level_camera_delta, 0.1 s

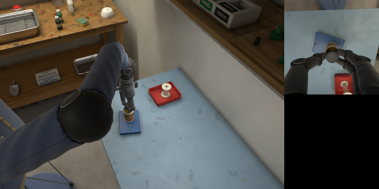R -63 885 723, 0 100 1, -34 -1 94, 28, tips 0 -26 176, 15 24 177, -15 25 177. Base. Camera 1017, 1 74 67, 100 -1 0

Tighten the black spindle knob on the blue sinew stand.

R501501500500550500486t500524490i500482493m500482494 B500500500
